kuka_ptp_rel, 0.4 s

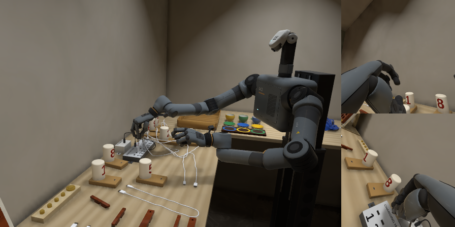R joints 48 31 -39 77 26 -56 36, 763 -136 128, 20 4 -98, 97 15 20, 0, tips 16 40 123, 24 48 124, 6 55 125, -14 43 56. L joints 34 54 -68 110 -48 -63 142, 611 83 183, 80 -37 -47, -59 -42 -69, 12, tips 17 -26 107, 26 -66 109, 6 -44 75, -13 -41 67. Torso joints 694. Base. Camera 826 1158 607, -17 -95 -26, -99 17 3

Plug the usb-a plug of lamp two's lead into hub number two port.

R: PTP_REL {A1 0.31, A2 -2.42, A3 -2.57, A4 -7.64, A5 -2.06, A6 5.72, A7 -2.34}
R: SET_thumb({thumb_x -0.2, thumb_y -1.1, thumb_z 0.6})
L: PTP_REL {A1 0.02, A2 -0.04, A3 0.04, A4 -0.15, A5 0.01, A6 0.11, A7 0.05}
